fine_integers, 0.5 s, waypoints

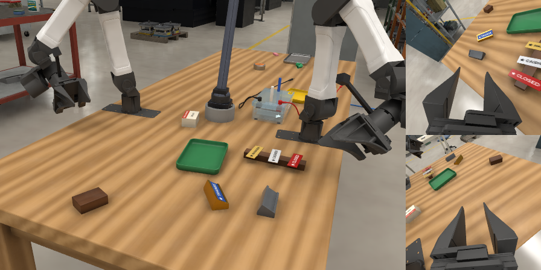R 307 -320 112, 44 77 -45, 85 -53 -8, 42. L 329 335 123, 69 -58 -43, -69 -37 -62, 54. Camera 1120 280 454, -87 -26 -41, -30 95 4
30730,-32037,11223,-20216,-10584,-11794,4200,32917,33525,12316,-19688,17461,-16675,5400

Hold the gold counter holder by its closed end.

29261,-27420,8029,-18209,-17330,-9723,4199,35393,30427,12071,-18542,20196,-14051,5407
